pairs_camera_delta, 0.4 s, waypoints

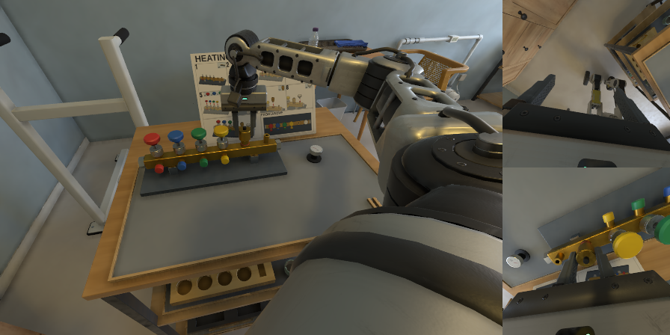R -18 -103 601, 0 73 69, -100 2 -3, 33. L -425 185 91, 0 73 69, 69 -50 53, 110. Base. Head -47 43. Camera 1270, 0 -73 -69

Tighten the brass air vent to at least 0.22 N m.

R: position x=+0 y=-1 z=+1 rotation rx=+0.0 ry=+39.1 rz=+36.8 grip=-6 | L: position x=+0 y=+0 z=+0 | base forward=+0 left=+0 turn_left=+0.0
